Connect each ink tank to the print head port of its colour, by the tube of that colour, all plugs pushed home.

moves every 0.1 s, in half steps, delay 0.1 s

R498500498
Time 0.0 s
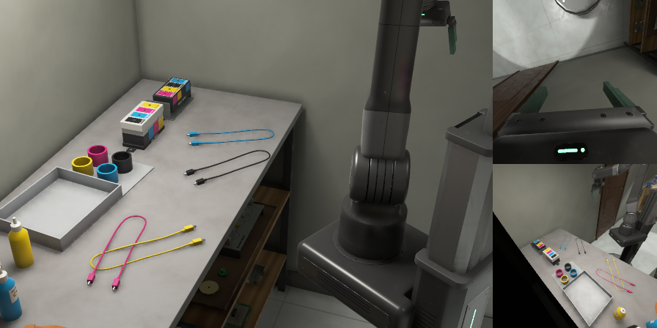C532 R614657635526596507417519552110e568578547

R490500497500502500500
R478502497502506500492
R456506494502514500500
R432510491504522500484
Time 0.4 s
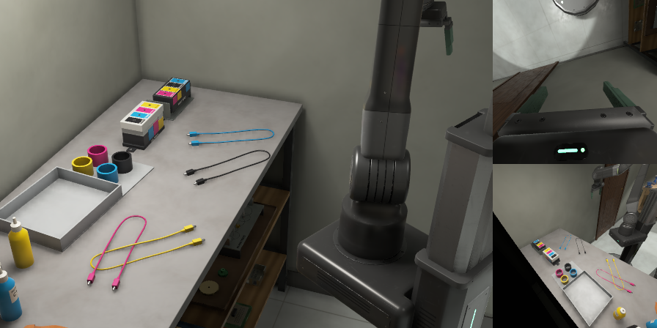C532 R609658634527596506420519557110e567578546

R409514487504528498500
R393516485504532498482
R387518484506534500500
R387518484506536500491
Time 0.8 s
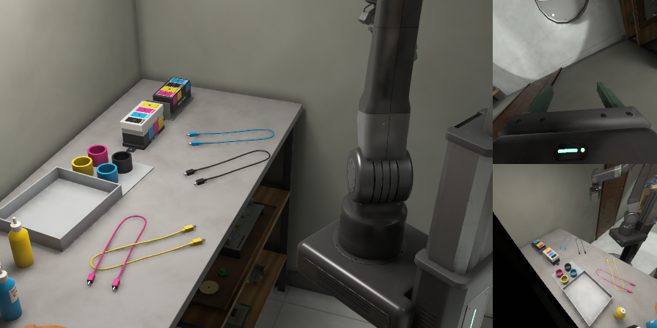C532 R587662632529596503436517575086e565577543

R387518484504536498500
R385520486504536498492
R385520484506536500500
R387518478506536500492
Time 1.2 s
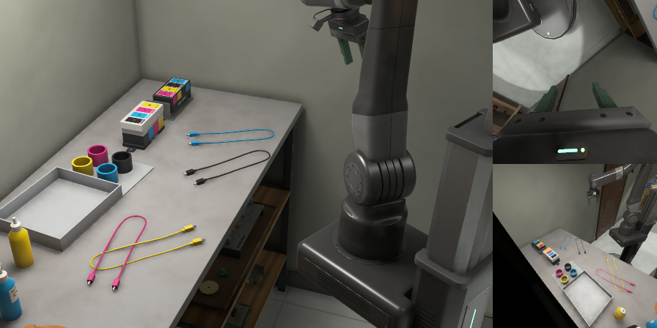C532 R562666629531595499459514590069e561578545

R389518470504538498500
R390520462502538498491
R392520456504538498500
R396520449504538496491
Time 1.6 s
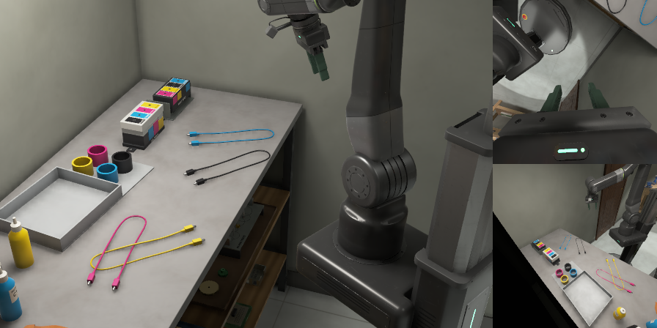C532 R538670621532594494486511598052e555578548

R399520445502538496500
R397520445502538498492
R395520445502538498500
R397520443502538496494
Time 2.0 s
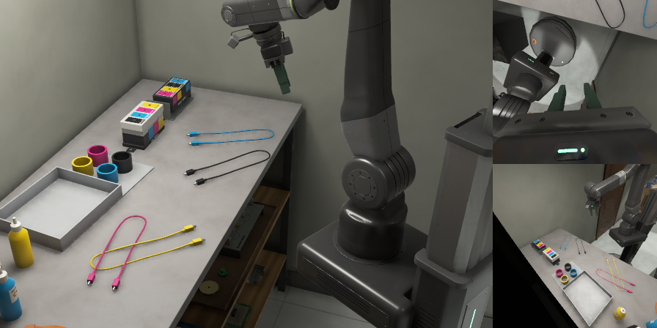C532 R516674610533593487514509599035e547580551

R405518447500536496500
R414516454500532498497
R434512465500524498500
R457506476500516500500
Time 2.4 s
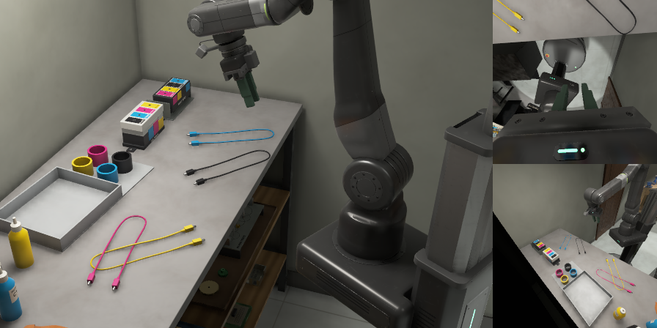C532 R497678600533592481537506593026e537582553

R479504487498510500500
hold
hold
hold
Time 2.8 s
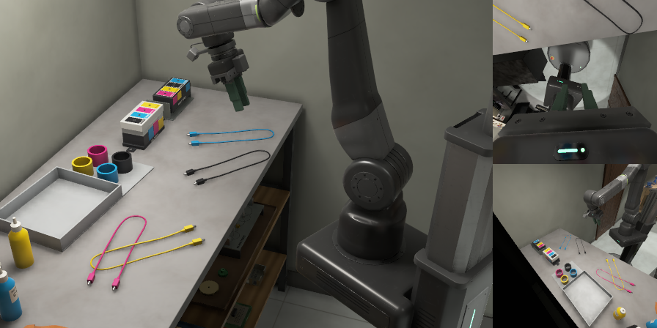C532 R494679598532592479541507591026e535583554

hold
hold
hold
R504498498
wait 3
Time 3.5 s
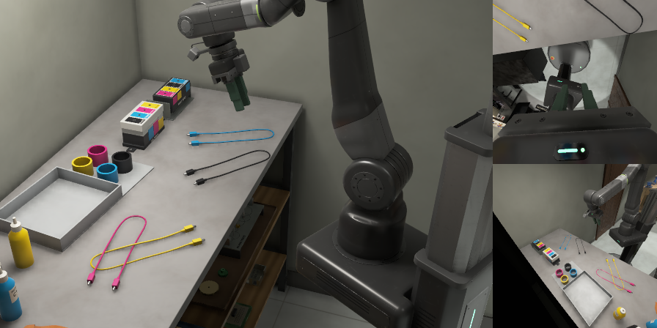C532 R495678598532592478541507591026e536583553

B501499500
B505494500
B512484500
B519474500
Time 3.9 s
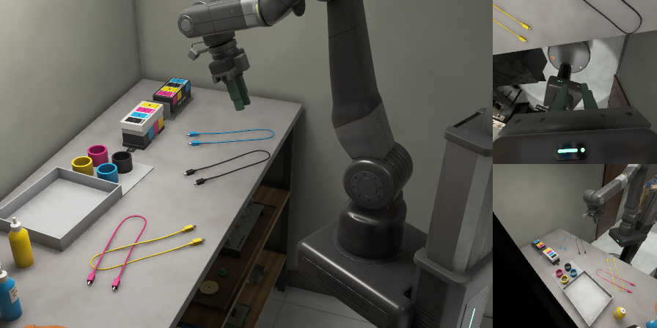C532 R495678601532592479541507591026e536583557

B526465501
B532457501
B536452501
B537450500
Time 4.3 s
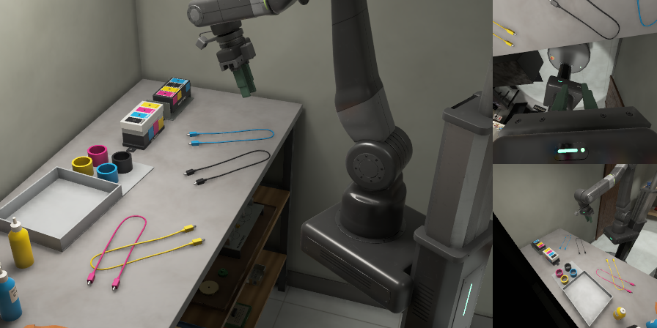C532 R500678623532592479541507591026e541583579

B537451500
B536453501
B532457501
B527464501
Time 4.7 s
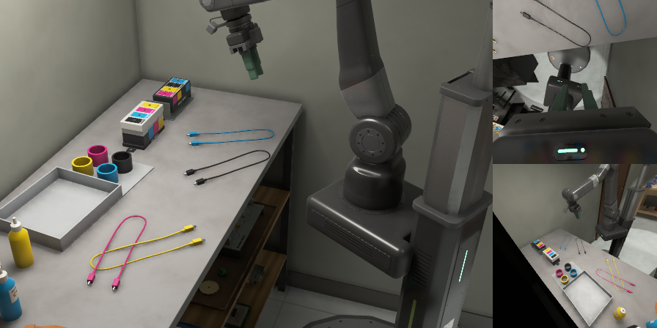C532 R505679649532592478540507591026e547583604

B521473500
B514482500
hold
hold
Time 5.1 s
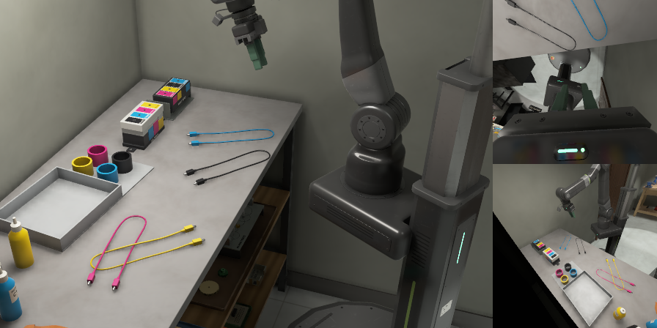C532 R508679660532592478540507591026e549583614

hold
hold
hold
hold
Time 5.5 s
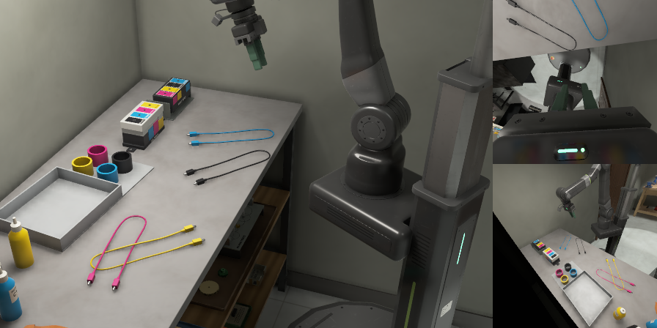C532 R507679659532592479540507591026e549583614

hold
hold
R495502488500504500500
R483504475500508498500
R468508454498512496500
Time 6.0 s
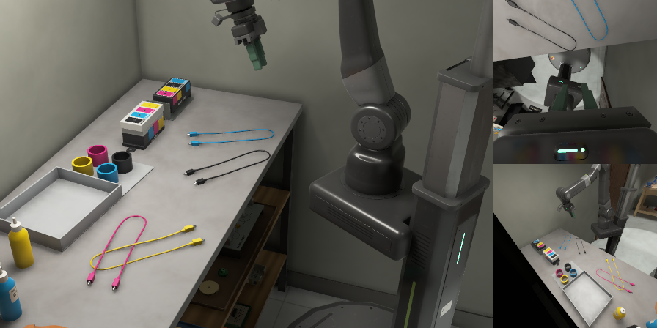C532 R506679657532592478542507590026e548583614

R453512434498518494500
R440516417498522494500
R433518404496526494500
R431520400494528494500
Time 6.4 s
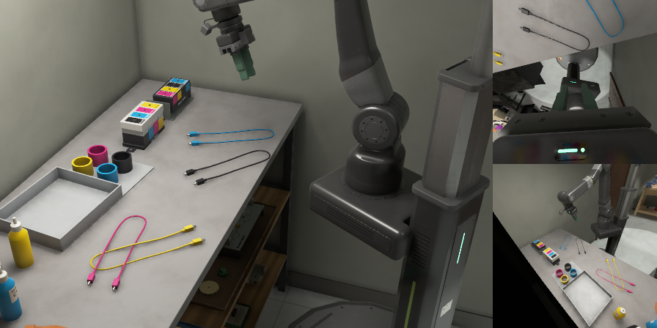C532 R495682642533590472555506583026e541585611

R429520402494528494500
R429518402494528494500
R429518400494530494500
R429518400494530494500
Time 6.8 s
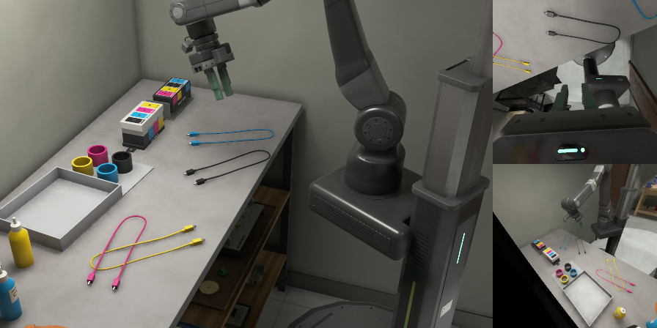C532 R479686621531587463571504570026e532588607

R429518402494528494500
R427520402492528496500
R427522402492530496500
R429526404492528496500
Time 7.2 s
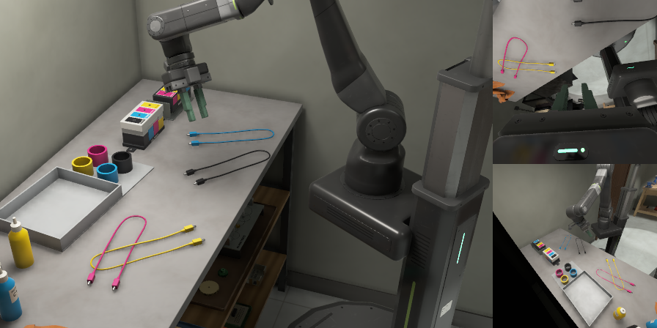C532 R463691599527584453585503553026e522593602

R431532406492528498500
R432540410492528498500
R432544412492528498500
R432548412492526498500
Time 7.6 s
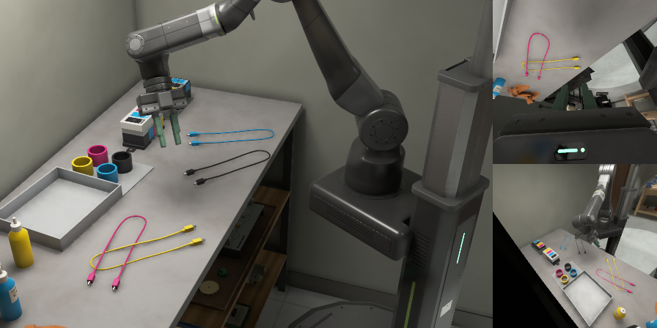C532 R447699579519581444594502534026e511601596

R432552412492526500500
R432552412492526500500
R432552412492526500500
R432552412492528500500
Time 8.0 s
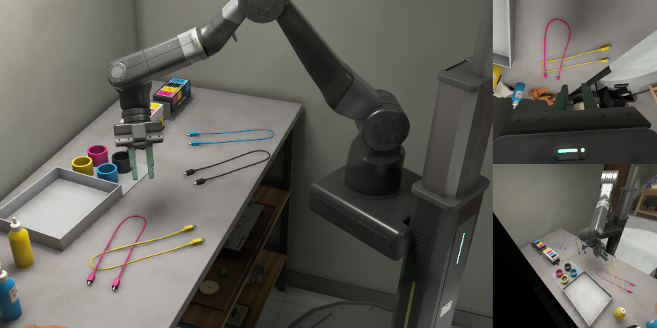C532 R432711559510577437599501516026e501610589

R430550414492528500500
R432550416492526502500
R438550421492524502500
R449550431494520502500
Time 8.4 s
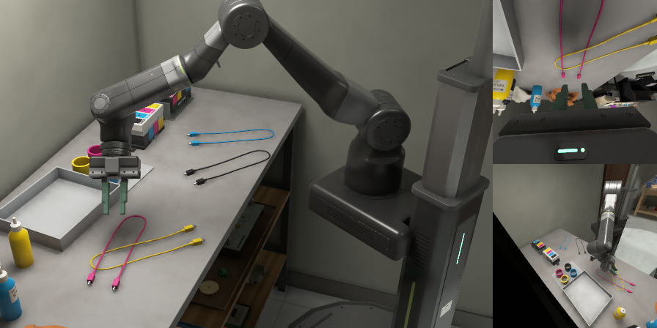C532 R417722541498573432600500497026e492622580

R461546444496516502500
R476540459496510502500
R487532473
R497522486
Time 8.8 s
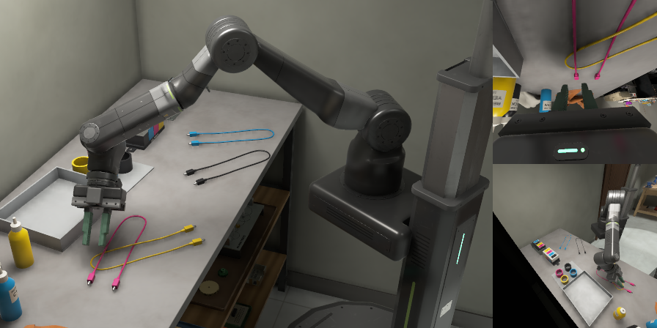C532 R410732529492571430599499487026e487631575

R500512492
R500504496
hold
hold
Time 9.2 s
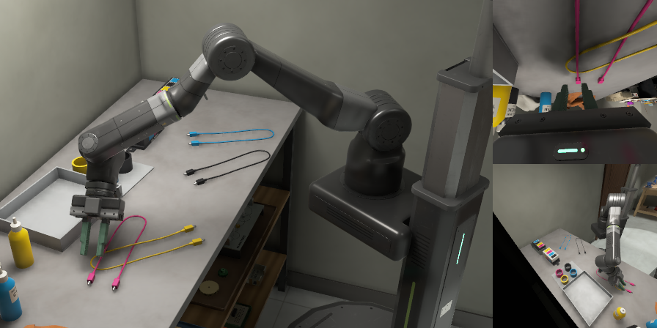C532 R409735527491571430599500487026e487632574

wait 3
R504500496
R504500492
R505500490
R503500490
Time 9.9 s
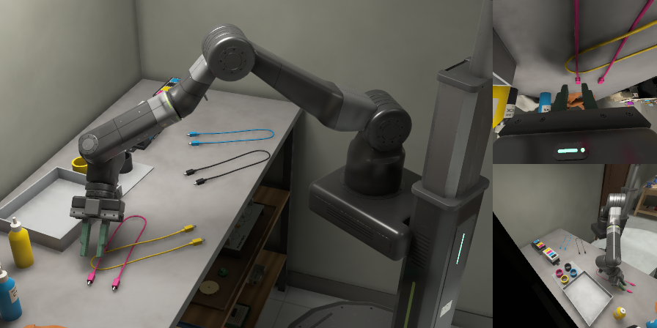C532 R409735526491571430599500487026e487632574

R503500490
R503500488
R505500488
R505500490500498500500
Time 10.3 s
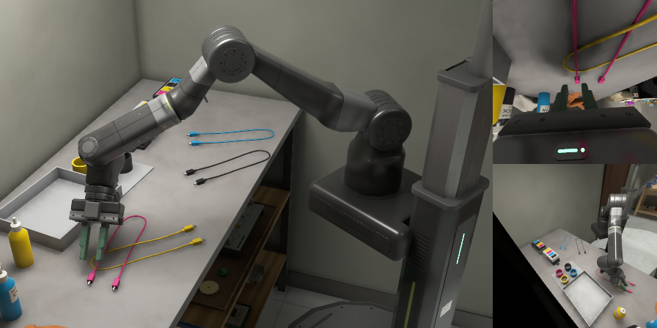C532 R410736524491571430599500487026e487633572

R505500490
R503500490
R503500490
R505500490
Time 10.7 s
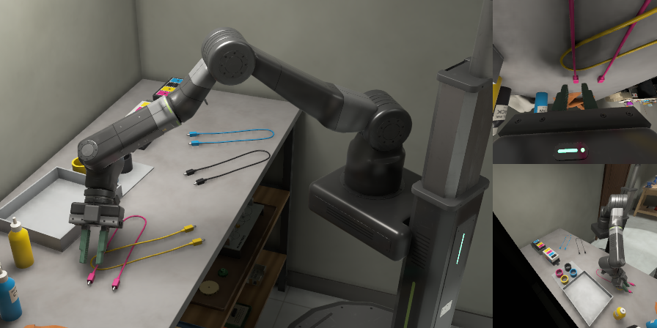C532 R410736522492571430599500488026e487634571

R504504492
R502506496
R502508496
R502508496
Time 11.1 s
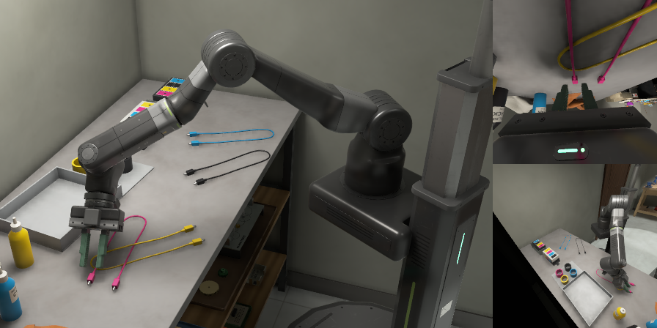C532 R410738520492571430599500488026e486635570

R502508496
R502508496
R502508496
R502506498
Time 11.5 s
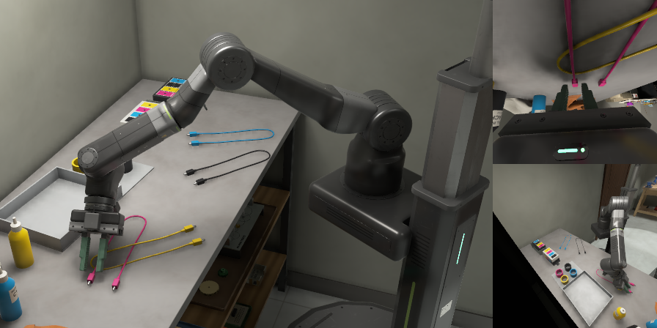C532 R410740519492571430599500488026e486636569

R502504498
R502504496
R502504496
R502504498
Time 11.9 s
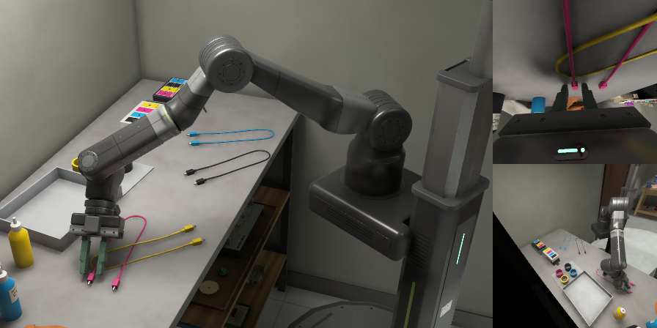C532 R410741519492571430599500488026e485637569

R504504498
R504504498
R502506498
R502506496
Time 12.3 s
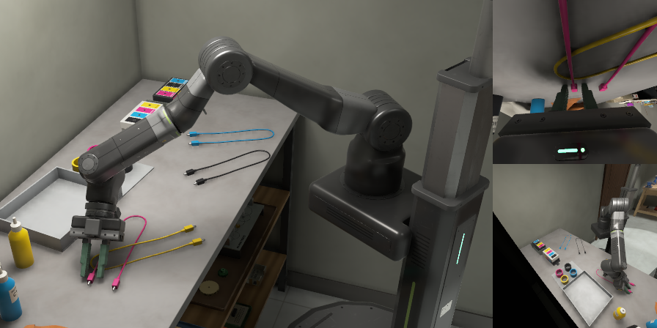C532 R410742518492571430599500488026e485638569

R502498500
hold
hold
hold
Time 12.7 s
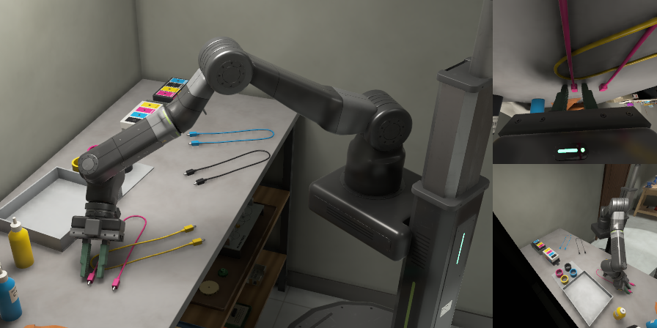C532 R410742518492571430599500488026e485638569

hold
hold
R502498500500500500474
hold
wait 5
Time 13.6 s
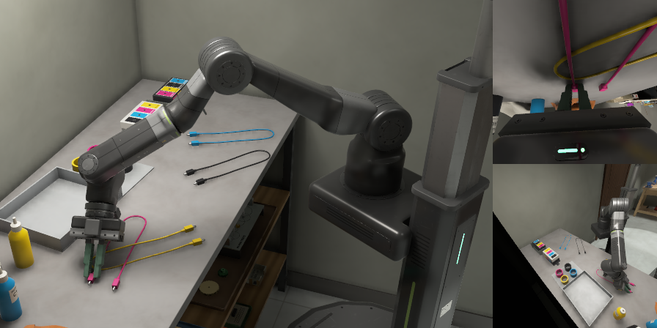C532 R410742518492571430599500488011e485638569

hold
R502488500
R502476502
R505460510502496500500
R513452525504492500500
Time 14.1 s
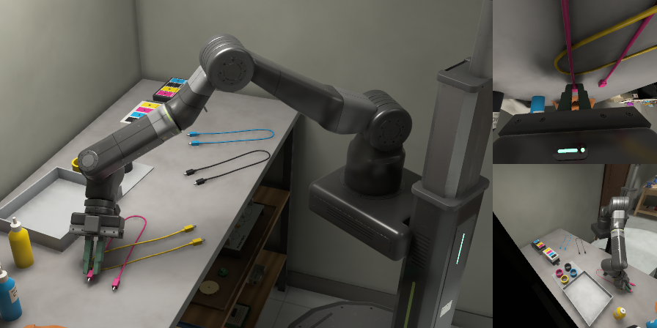C532 R411738519492571430599500489011e487635569

R524452549506484500500
R534456574508476500500
R541464598510470501500
R548474615514464501500
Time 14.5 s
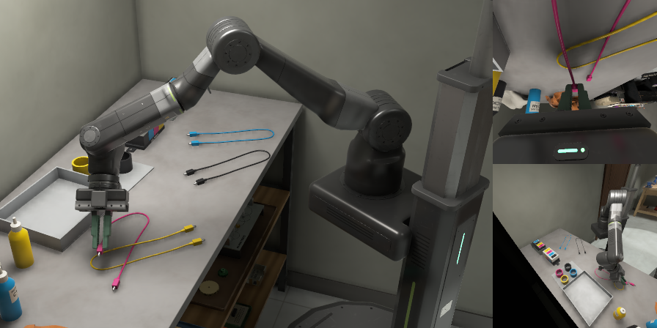C532 R417729534503575434600501505011e490626577

R552480623514462501500
R552482623514462501500
R552482625514460503500
R552480625514460505500
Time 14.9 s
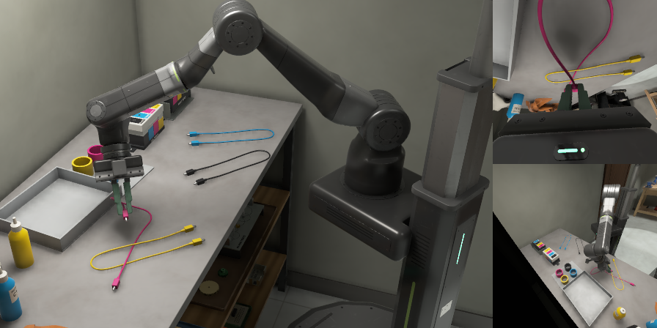C532 R428725561519582445594501533011e492620587

R550480625514462505500
R550480625514460507500
R548480625514460509500
R548480625514462509500
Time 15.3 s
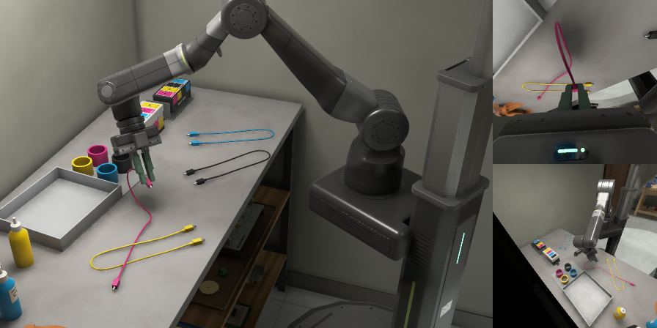C532 R438720588528587460581501559011e497614596

R548480627514462509500
R546480626511462511500
R536482626513468515500
R525486629517474517500
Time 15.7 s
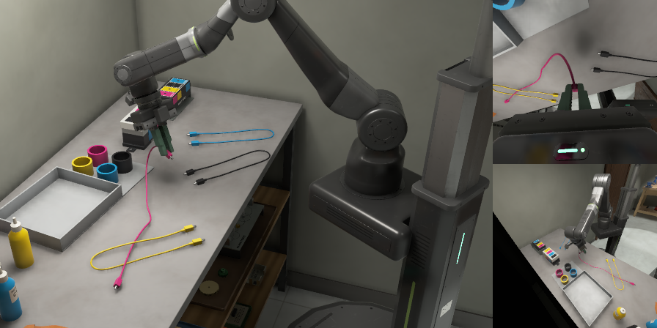C532 R447716615528593476563501578011e503608604

R511488631519482523500
R501492632521488527500
R495492634520492531500
R493492634522494533500
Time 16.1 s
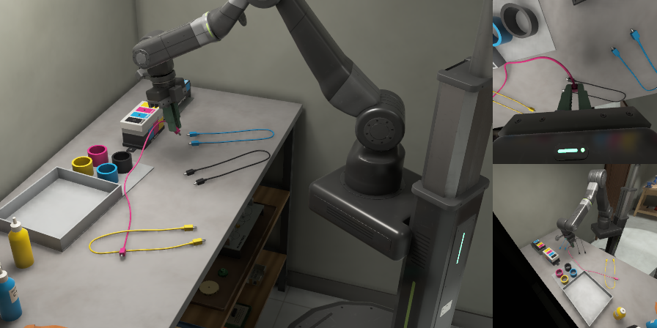C532 R448715644512599492554501584011e509604614

R491490636522496533500
R491490634520496533500
R489490634520494535500
R489488634522494535500
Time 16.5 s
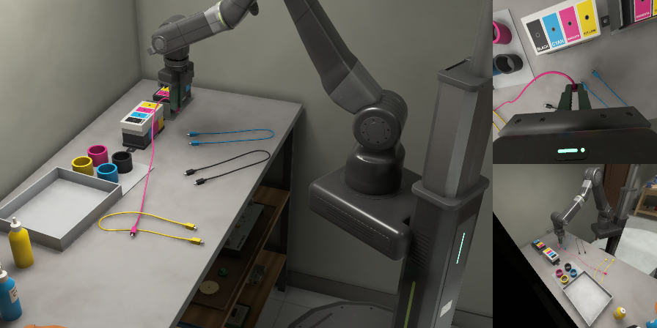C532 R446713673488599506551501586011e515602624

R491486634520496535500
R491488634520496535500
R486490625518496533500
R476492611518498533500
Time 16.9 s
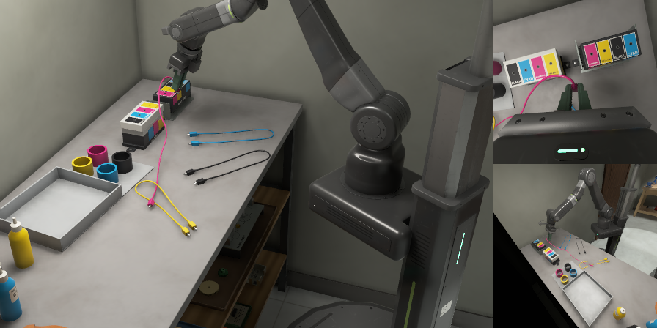C532 R443710701464591519547500588011e518604635

R465498588516498531500
R457502566517498529500
R456510544513500523500
R463518524509500516500
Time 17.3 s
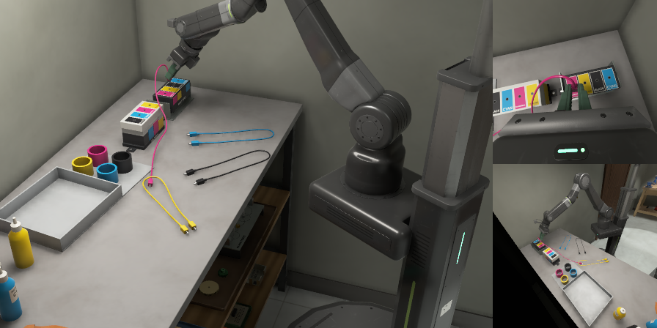C532 R435711716446580528546500589011e516611642

R475522513505500510500
R488520505504500506500
R498516500
R502510498
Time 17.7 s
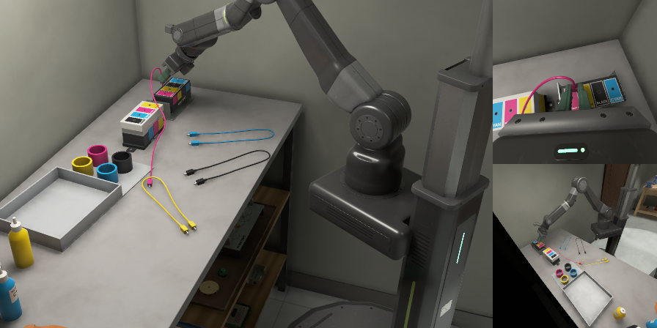C532 R431716718442576531546500589011e513614644

hold
R500500500
hold
hold
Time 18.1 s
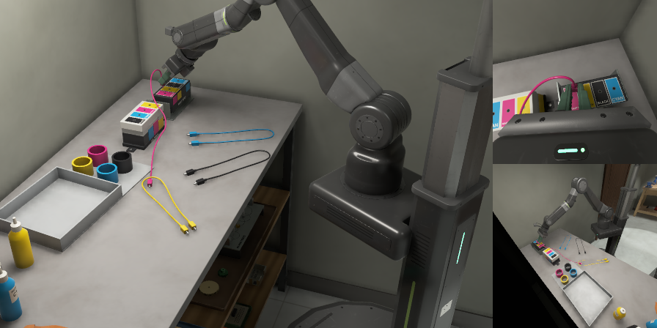C532 R431717718442576530546500589011e513615645

hold
R504500494
R509504488
R509504486
R507504486
